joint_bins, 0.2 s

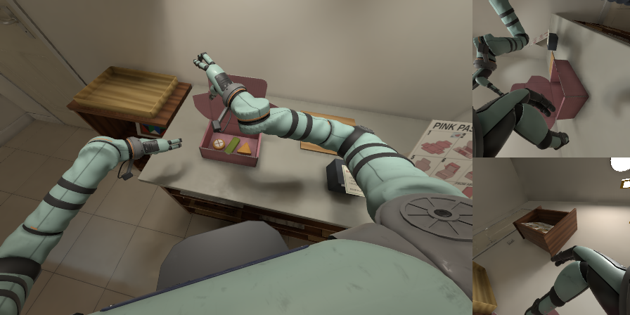R joints 52 43 -48 123 1 -65 90, 542 -42 1129, 79 32 -53, 49 21 85, 81, tips 12 -10 103, 18 88 105, 3 89 105. L joints 27 43 -27 109 88 -54 -59, 492 116 932, 63 -24 -74, 13 97 -20, 41, tips 13 -13 105, 18 -66 105, 3 -67 105. Torso joints 283. Base. Head -14 53. Camera 108 -18 1396, 51 -15 -85, -25 -97 2

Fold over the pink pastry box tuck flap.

128 127 128 128 128 128 128 255 128 128 128 128 128 128 128 128 128 128 128 128 128 128 128 128 132 128 128 128 128 128 128 128 128 128 128 128 128 128 128 128
